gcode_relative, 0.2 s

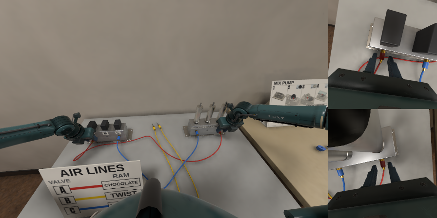R 502 -381 74, 27 -1 -96, 0 -100 1, 31. L 509 356 69, 37 1 -93, -1 -100 -1, 31. Base. Camera 115 -8 578, 77 -7 -63, -9 -100 0

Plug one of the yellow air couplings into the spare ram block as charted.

T1 G91 G1 X-11.6 Y22.5 Z17.8 A-0.1 B-0.4 C1.4 S30.6
T2 G91 G1 X-8.0 Y-9.7 Z16.3
